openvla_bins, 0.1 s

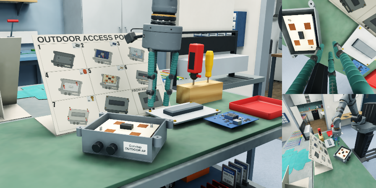R 42 16 797, -7 97 25, -36 -26 90, 35. Camera 314, 1 -97 -24

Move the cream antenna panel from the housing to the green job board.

117 132 113 128 135 131 71
